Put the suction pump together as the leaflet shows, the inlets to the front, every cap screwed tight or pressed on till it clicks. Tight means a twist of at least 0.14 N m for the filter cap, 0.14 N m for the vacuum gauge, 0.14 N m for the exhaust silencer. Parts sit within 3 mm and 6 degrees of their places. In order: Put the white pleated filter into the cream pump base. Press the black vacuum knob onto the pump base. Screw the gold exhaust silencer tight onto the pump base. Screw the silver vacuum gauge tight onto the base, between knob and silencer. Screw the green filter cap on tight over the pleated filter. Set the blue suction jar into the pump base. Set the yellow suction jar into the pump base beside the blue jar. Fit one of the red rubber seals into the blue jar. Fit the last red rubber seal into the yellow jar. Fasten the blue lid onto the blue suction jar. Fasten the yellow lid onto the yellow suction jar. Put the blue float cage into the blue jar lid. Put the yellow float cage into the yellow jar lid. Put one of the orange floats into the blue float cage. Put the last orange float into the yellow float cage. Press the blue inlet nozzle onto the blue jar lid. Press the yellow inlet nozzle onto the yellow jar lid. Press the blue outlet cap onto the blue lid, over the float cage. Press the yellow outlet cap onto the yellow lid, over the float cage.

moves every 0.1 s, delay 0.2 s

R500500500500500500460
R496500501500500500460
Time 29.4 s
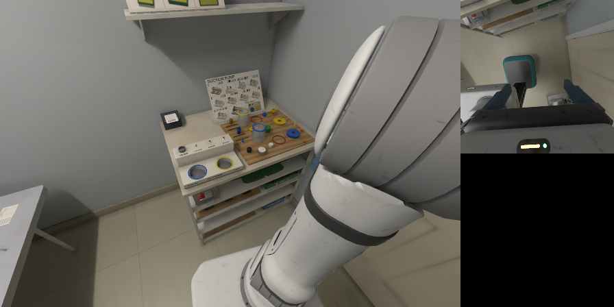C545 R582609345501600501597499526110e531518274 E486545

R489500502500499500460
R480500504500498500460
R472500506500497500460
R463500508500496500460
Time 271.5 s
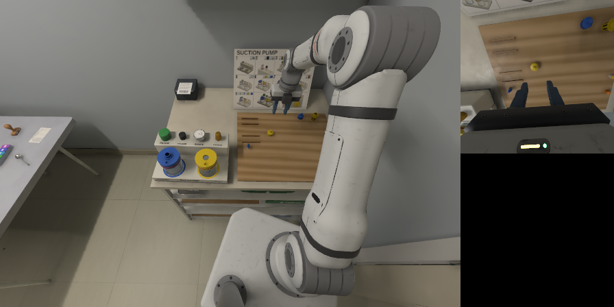C557 R560641395500600500600500496038e555538317 E520557

R547515521
R547517521
R547519521
R546520520
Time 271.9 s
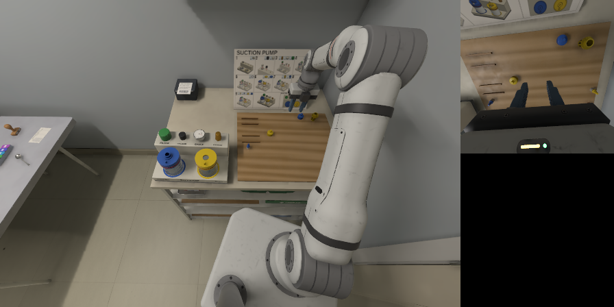C557 R579647404499600500600501497038e563545323 E520557

R544520520
R542519519
R537517516
R531514513
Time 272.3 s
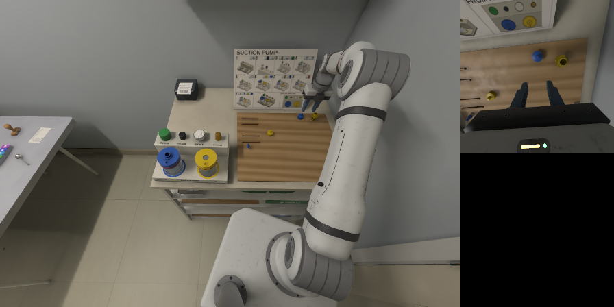C557 R599655413499600500600501497038e574559332 E520557

R522509510
R514506507
R507503503
hold
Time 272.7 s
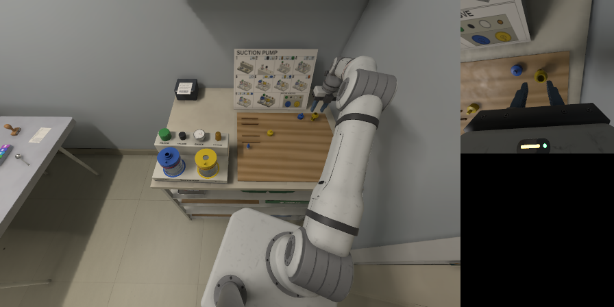C557 R613662419499600500600501497038e582574338 E520557

hold
hold
hold
R499504500
R499509500500499500500
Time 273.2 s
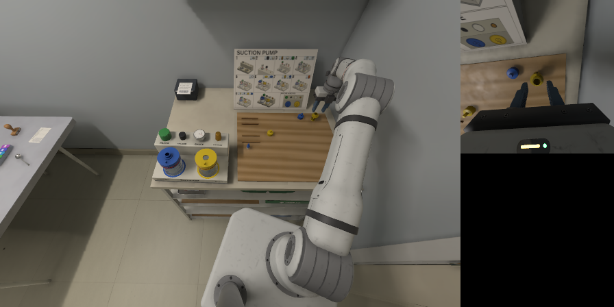C557 R614662420500600500600500497038e582574338 E520557

R499512500
R499512500
R499511499
R500509499
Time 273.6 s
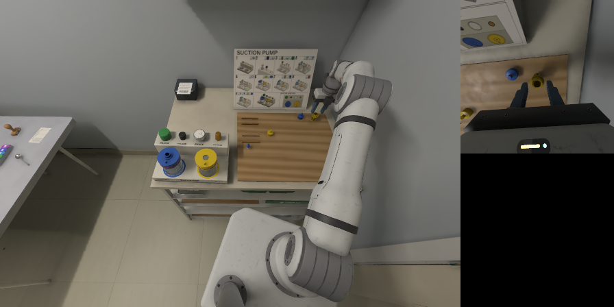C557 R614665420500600500600500498038e582576338 E520557

hold
hold
R500499500500500500462
hold
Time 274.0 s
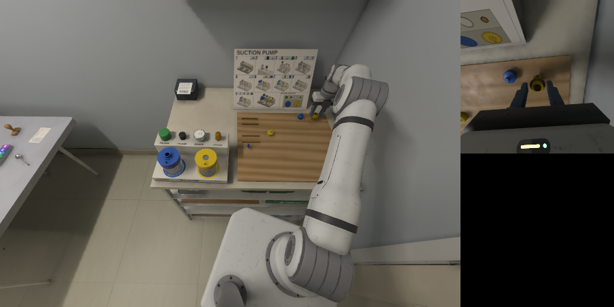C557 R614669420500600500600500498038e582577339 E520557

hold
hold
hold
hold
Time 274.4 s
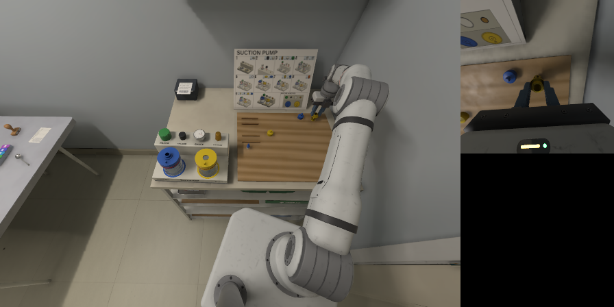C557 R614669420500600500600500498023e583577339 E520557

hold
hold
R500493500
R499486499
R492479495
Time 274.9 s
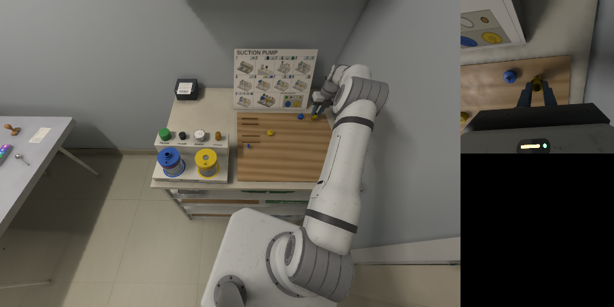C557 R614669420500600500600500498021e582577339 E520557

R483477490
R472478484
R463482479
R458483476
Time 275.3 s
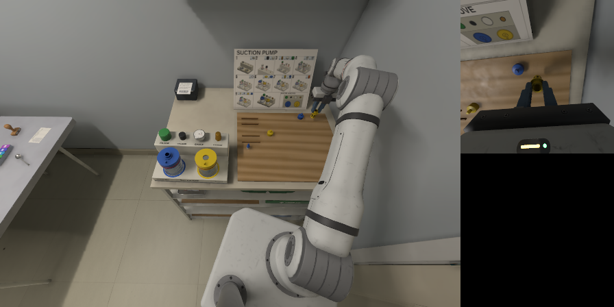C557 R607659416500600501600500498021e578565335 E520557

R457483475499501500500
R456483474
R456484474
R456485474
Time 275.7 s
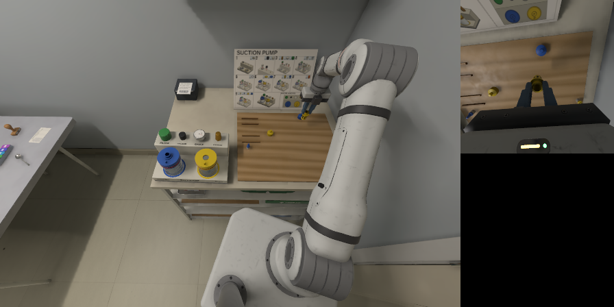C557 R591653407500600500600500497021e570553328 E520557

R456486475
R456487475
R456488475
R456489474
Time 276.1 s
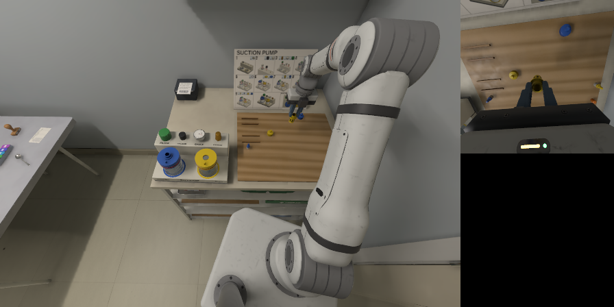C557 R569646394500600500600500497021e558538316 E520557

R455489474
R455489474
R455490474
R455491475
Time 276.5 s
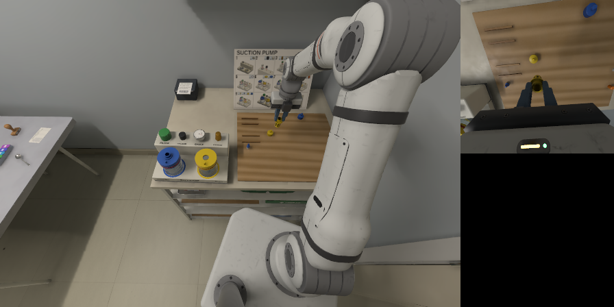C557 R549641382500600500600500497021e549530306 E520557

R455491475500501500500
R456490474
R456490474
R455491474
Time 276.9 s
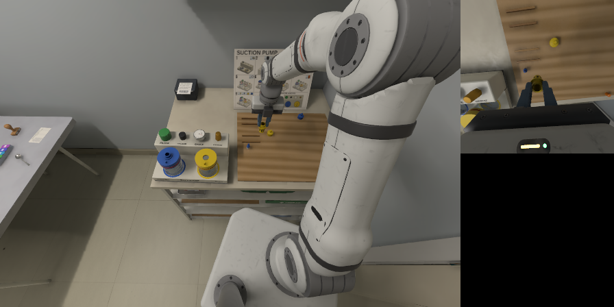C557 R532638372500600501600500496021e543526299 E520557

R455491475
R455491475
R455491474
R455491474
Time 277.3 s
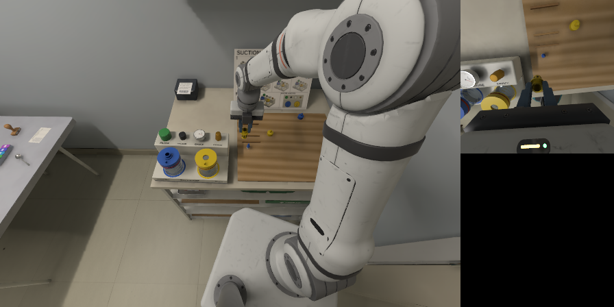C557 R512634361500600501600500496021e537522290 E520557

R455492475
R456494475
R458495477
R464498480
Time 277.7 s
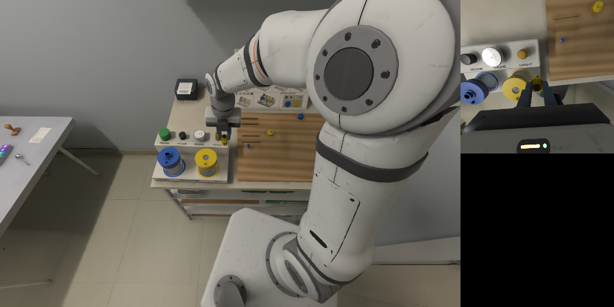C557 R490630348500600501600500496021e530520282 E520557

R471501484
R480505489
R488506494
R495504498500501500500
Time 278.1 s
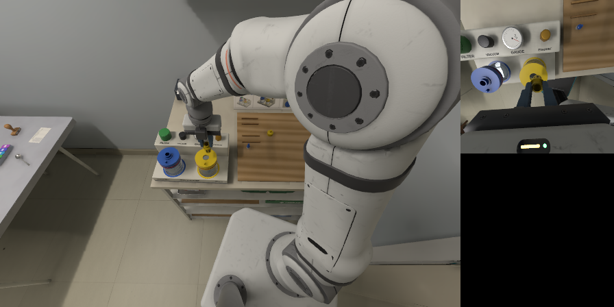C557 R478630341500600500600500496021e527520280 E520557

R499501499
hold
hold
hold
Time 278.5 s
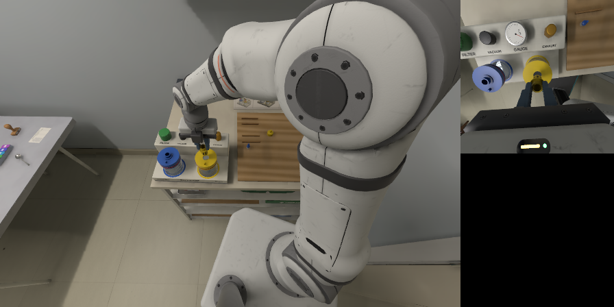C557 R476632339500600500600500496021e525521280 E520557

R500501501
R500504500
R500505500
R500505500
R501506500
